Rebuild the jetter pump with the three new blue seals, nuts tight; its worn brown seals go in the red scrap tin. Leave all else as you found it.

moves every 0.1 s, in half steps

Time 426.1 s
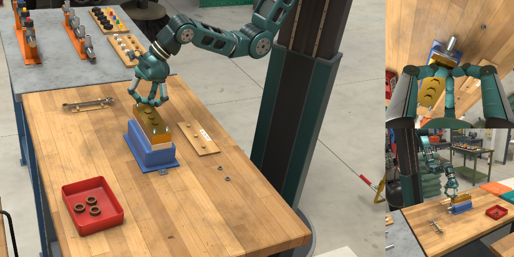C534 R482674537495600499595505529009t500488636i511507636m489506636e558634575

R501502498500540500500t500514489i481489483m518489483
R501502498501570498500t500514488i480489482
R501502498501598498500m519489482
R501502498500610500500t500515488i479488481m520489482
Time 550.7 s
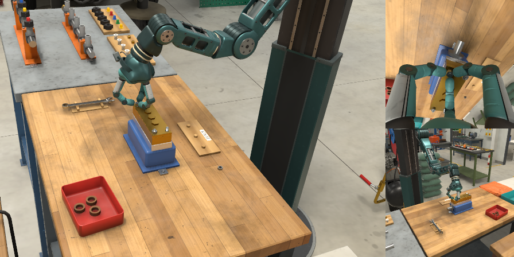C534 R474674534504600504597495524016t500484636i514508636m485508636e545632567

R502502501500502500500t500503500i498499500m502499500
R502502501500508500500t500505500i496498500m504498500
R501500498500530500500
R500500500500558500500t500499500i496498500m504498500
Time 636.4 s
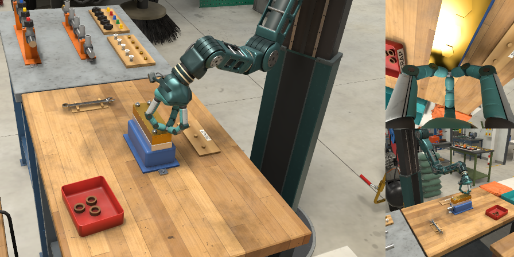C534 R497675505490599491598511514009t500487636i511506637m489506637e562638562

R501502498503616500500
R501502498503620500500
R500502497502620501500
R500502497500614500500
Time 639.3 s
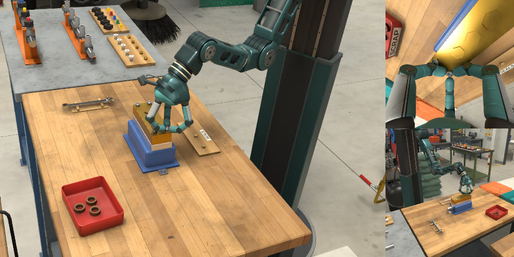C534 R497674504494599488581512558016t500483636i514508637m486508636e561639565

hold
Rt500501500i499500500
Rt500505500i496497500m504498500
R500502500500502500500t500505500
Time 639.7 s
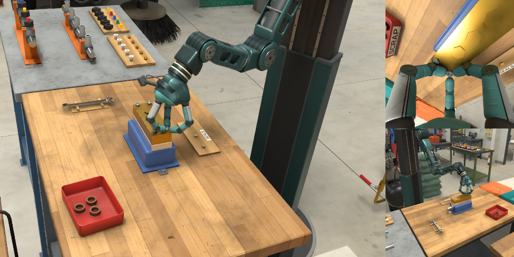C534 R497675504494599488581512558013t500485636i513507637m487508636e561639565

R500502500500518500500t500505500i495497500m504498500
R503502500500542500500t500499500i500500499m504497500
R503504500501570498500t500503497i495497496m505497496
R503504500501598498500
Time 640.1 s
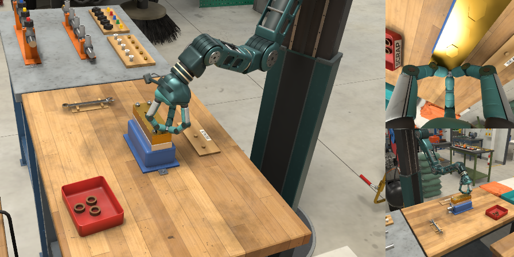C534 R497675505491599490594512532009t500486637i511506637m490506637e562638562

R501504498500616500500m503498497
R501502498500620500500
R501502498500620500500
R500502497503620500500
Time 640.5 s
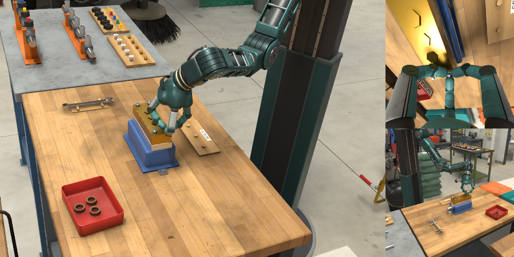C534 R497675505487599499585511448008t500487636i511506636m489506636e558630549

R500502497503604500500
R501502498502580501500
R501502498500564500500
R500502497501558498500
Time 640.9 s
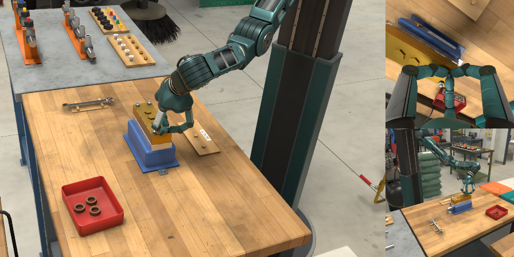C534 R497675505489599508536512407008t500487636i511506636m489506636e548614537

R500502500501544498500
hold
Ri496497497m504497497
Ri495496496m505497496
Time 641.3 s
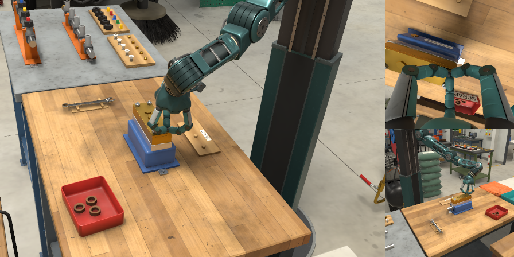C534 R497675505491599511517512402008t500487636i511506636m489506636e544604532

Rt500504498i495496496m505496496
Rt500502499i497498498m503498498
Rt500499500i500500501m500500501
R501502498498480499500i501501500m499501500
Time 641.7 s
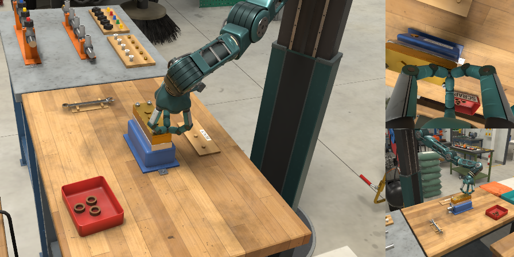C534 R497675504491599510519512402009t500487636i511506636m489506637e544604532

R501502498500452497500t500498500i502501500m498501500
R502502501501434498500t500498500i502501500m498501500
R500502500504412498500i502501500
R500502500504392498500t500499500
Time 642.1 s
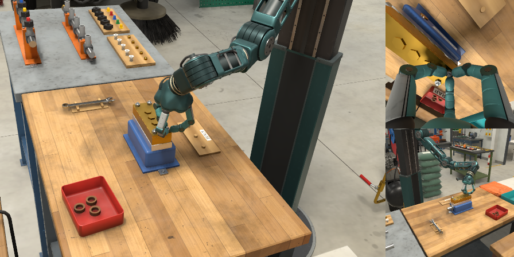C534 R497675504489599506567512427013t500484636i512507636m487507636e552620540

R502500501504382498500
R502500504504378501500
R499500504505378504500m499501500
R499500504505384504500
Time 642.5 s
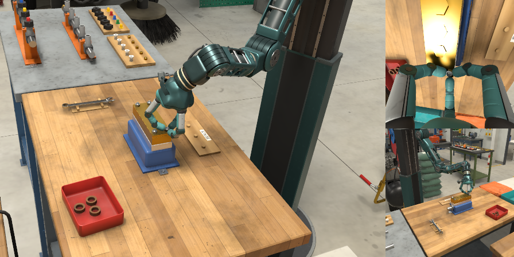C534 R497675504488599498599512507015t500484636i513507636m486508637e561635555

R497498503502426504500
R496498502500472503500
R497498500500494503500m502499498
Rt500501500m503498498
